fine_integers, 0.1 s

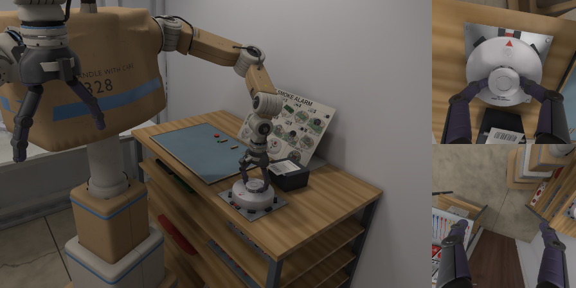R 290 -290 464, 0 0 -100, 0 100 0, 126, tips 0 -74 146, 0 74 147. L 369 331 62, 0 0 -100, -99 17 0, 49, tips 0 33 145, 0 -32 145. Base. Camera 761 -565 707, -47 76 -45, 84 55 5
28991,-28973,46361,-32,-31401,-37,12610,0,-7440,14611,0,7366,14673,36904,33078,6187,-20209,23977,21,4869,0,3284,14532,0,-3245,14547,0,0,0

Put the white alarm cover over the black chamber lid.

29093,-28936,46350,-31,-31397,-16,12610,0,-7436,14613,0,7360,14675,36871,33008,5875,-20213,24012,38,3392,0,189,13467,0,1204,12708,2,-4,-2
